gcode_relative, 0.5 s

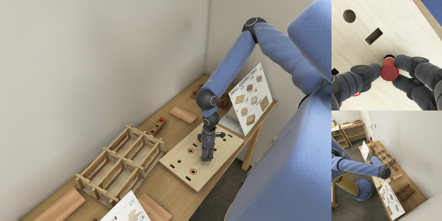R 478 -166 87, 4 2 -100, -73 68 -1, 15, tips 0 -19 176, 15 19 178, -15 19 177. Base. Camera 45 472 1083, 56 -49 -67, -70 -72 -5

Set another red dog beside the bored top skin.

G91 G1 X0.2 Y0.0 Z-12.3 A0.0 B0.0 C0.0 S0.1
